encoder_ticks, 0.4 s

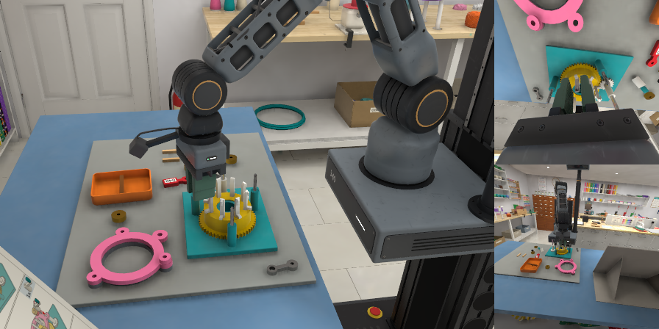R joints -15 24 106 0 50 -2, 487 115 112, 1 0 -100, 30 -95 1, 16. Torso joints 510. Base. Camera 529 799 573, -15 -84 -52, -99 16 3
1875,2318,3252,2044,2616,2023,16,510,0,0,2048

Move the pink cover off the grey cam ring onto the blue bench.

1905,2436,3095,2041,2659,2407,33,510,0,0,2048
